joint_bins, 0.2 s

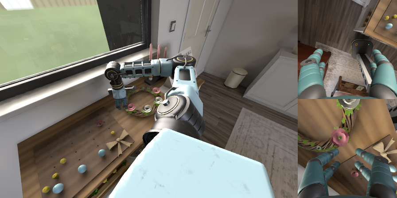R joints 48 88 -51 117 -93 88 86, 385 -389 124, -1 0 -100, -54 84 0, 38, tips 18 -27 131, 19 27 131, -19 27 131, -19 -27 131. L joints 119 81 -92 126 -70 108 -42, 345 306 283, 0 0 -100, 0 -100 0, 112, tips 19 66 131, 19 -66 131, -19 -66 131, -19 66 131. Torso joints 699. Base. Head -67 45. Camera 84 -75 581, 27 -65 -71, -92 -39 0

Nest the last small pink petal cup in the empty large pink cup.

138 89 120 109 109 140 148 87 128 128 128 128 128 128 128 128 128 128 128 128 128 129 128 129 128 128 128 255 128 128 128 128 128 128 128 128 128 128 128 128 129 128 128 128 128 128
